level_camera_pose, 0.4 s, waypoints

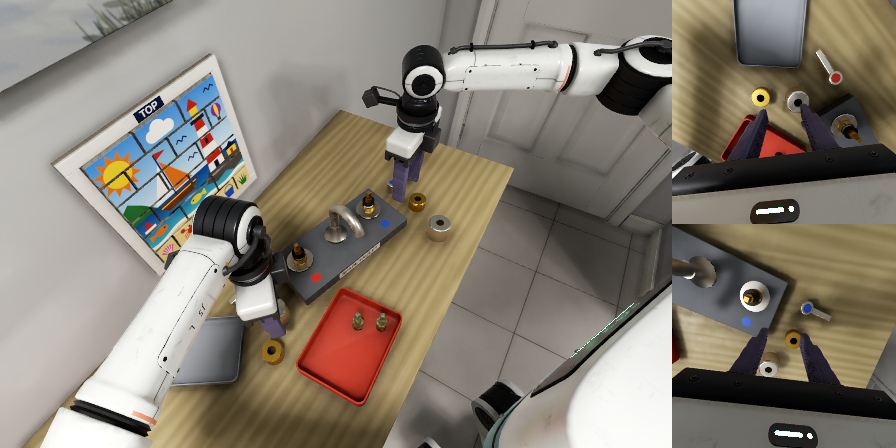R 112 580 518, 0 100 0, 55 0 83, 55. L -141 582 242, 0 100 1, -25 -1 97, 56. Base. Camera 660, -5 81 59, 100 6 0
R528645379500600500555500583055 L465646311500600501475499597056 B500500500

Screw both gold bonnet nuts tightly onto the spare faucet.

R536651381500600500555500583055 L462651299500600500456500590056
